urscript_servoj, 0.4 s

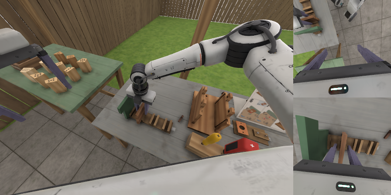R joints 97 13 -115 93 -84 66 110, 436 -30 77, 0 0 -100, -54 -84 0, 44. L joints 145 55 -125 116 -59 90 -77, 370 265 328, 0 0 -100, -78 62 0, 128. Torso joints 381. Base. Head -9 52. Camera 145 -11 564, 61 -9 -78, -15 -99 0
servoj([1.6911, 0.2271, -2.0101, 1.6179, -1.4610, 1.1571, 1.9126]) # right
rq_move(168) # right
servoj([2.5320, 0.9662, -2.1764, 2.0166, -1.0238, 1.5778, -1.3524]) # left
rq_move(0) # left
set_torso([0.381])
set_base([0.000, 0.000, 0.0000])
set_head([-0.1518, 0.9020])

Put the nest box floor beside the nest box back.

rq_move(251) # right
set_base([0.000, 0.000, -0.0002])
